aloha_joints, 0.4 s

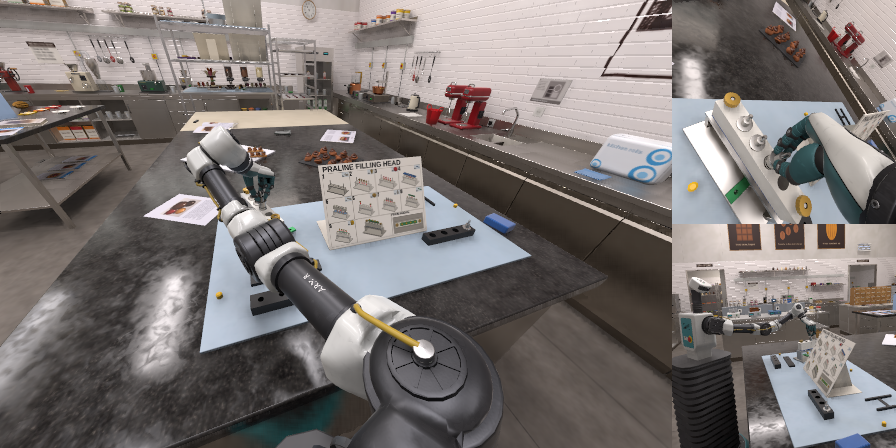R joints 75 18 39 -29 -96 60, 611 -515 195, 0 0 -100, 10 -99 0, 7, tips 14 34 125, 23 54 125, 5 57 125, -10 43 56, -22 42 51. Torso joints 346. Base. Head -58 34. Camera 58 -80 563, 41 -70 -58, -85 -53 3
[1.309, 0.316, 0.683, -0.504, -1.679, 1.046, 0.07, 0.014, 0.034, 0.125, 0.023, 0.054, 0.125, 0.005, 0.057, 0.125, -0.010, 0.043, 0.056, -0.022, 0.042, 0.051, 0.346, 0.000, 0.000, 0.000, -1.016, 0.599]

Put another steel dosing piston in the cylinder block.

[1.297, 0.314, 0.704, -0.503, -1.689, 1.045, 0.00, 0.014, 0.047, 0.120, 0.022, 0.050, 0.124, 0.005, 0.046, 0.121, -0.010, 0.043, 0.056, -0.021, 0.041, 0.052, 0.346, 0.000, 0.000, 0.000, -1.016, 0.599]
